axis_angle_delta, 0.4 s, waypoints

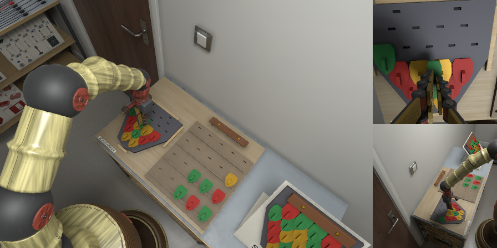R 544 241 95, -13 -1 -99, 1 -100 1, 3. Base. Camera 284 -223 1042, 36 29 -89, 65 -76 2

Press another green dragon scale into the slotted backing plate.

position: 2.7 5.9 -2.4; rotation: 0.91 -0.39 -0.15 0.5; gripper: 0.0
base: 0.0 0.0 0.0
